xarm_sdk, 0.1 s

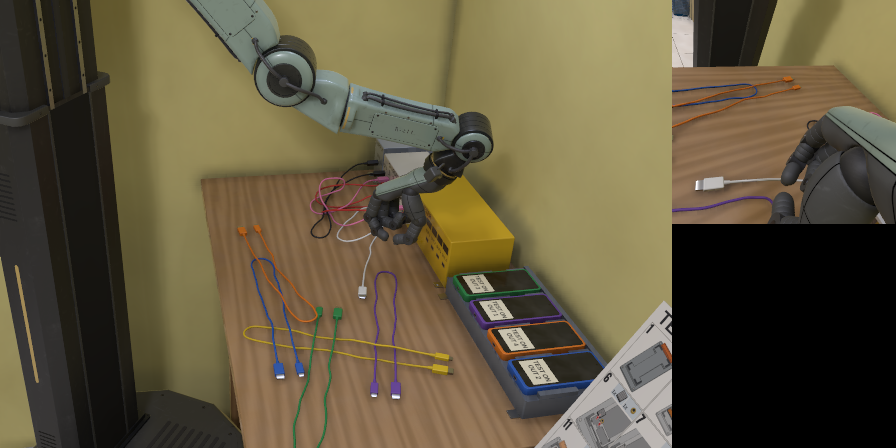R 503 180 80, 2 -21 -98, -95 31 -8, 1, tips 22 42 129, 25 71 130, 8 53 90, -13 48 80. Base. Camera 820 -1055 830, -29 82 -49, 93 36 5
arm.set_servo_cartesian([503.1, 179.5, 79.7, -175.1, -10.9, -109.3])
arm.set_gripper_position(8)
arm.move_thumb(22.0, 41.7, 128.8)
arm.move_index(24.5, 71.3, 130.2)
arm.move_middle(8.0, 52.6, 89.7)
arm.move_ring(-13.3, 48.5, 79.7)
base.move(0.0, 0.0, 0.0)

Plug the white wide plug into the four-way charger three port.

arm.set_servo_cartesian([490.2, 161.5, 67.3, -175.5, -11.5, -94.7])
arm.set_gripper_position(9)
arm.move_thumb(22.0, 41.8, 128.8)
arm.move_index(24.5, 71.4, 130.2)
arm.move_middle(7.9, 52.1, 89.4)
arm.move_ring(-13.8, 48.5, 79.7)
